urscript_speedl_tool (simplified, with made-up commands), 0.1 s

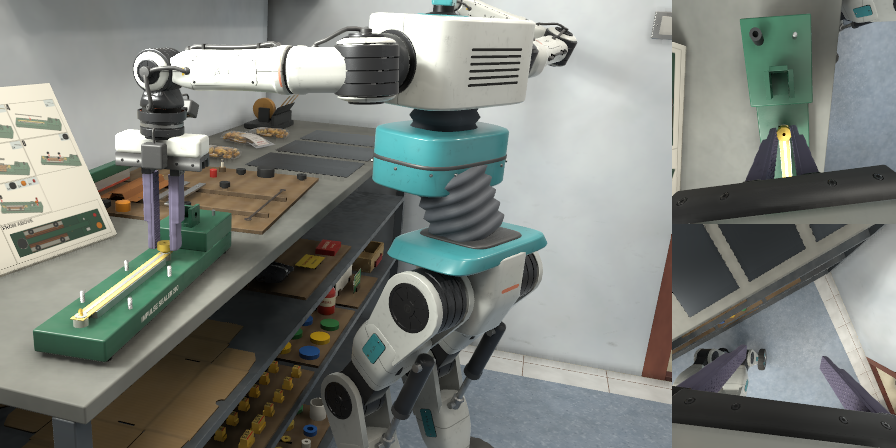R 302 229 1912, 0 100 0, 80 0 59, 128. L -246 360 1005, 0 100 -1, 99 0 -12, 22. Base. Camera 428, 2 30 95, 100 -5 0

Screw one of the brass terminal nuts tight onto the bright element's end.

right: speedl(in_tool([0.000, 0.000, 0.000, 0.00, 0.00, 0.00]), a=5)
right: rq_move(0)
left: speedl(in_tool([-0.003, -0.012, 0.000, -0.07, 0.00, 2.08]), a=5)
left: rq_move(255)
set_base([0.000, 0.000, 0.00])
